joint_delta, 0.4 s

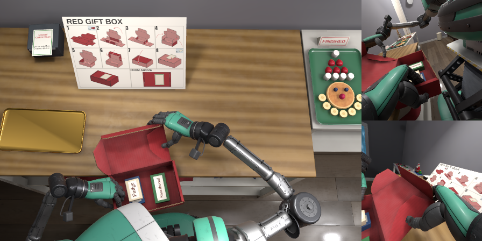R joints 35 69 -32 124 102 -37 -4, 443 -106 990, -2 58 -82, 73 57 39, 61, tips 34 10 123, 19 94 124, 4 77 124, -12 79 121, -27 81 109. L joints 5 38 -11 138 89 -89 -25, 241 74 912, -34 -24 -91, -14 97 -21, 14, tips 15 -25 124, 21 -53 126, 4 -54 125, -13 -55 122, -28 -57 109. Torso joints 241. Base. Camera 101 -121 2164, 31 -5 -95, -15 -99 0

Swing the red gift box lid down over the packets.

R478499501500499529464485t483514500i502485501m500500500r500500500l500500500 L502499499499500499501486t503470490i499517492m500507496r501509499l501505499 B500500500
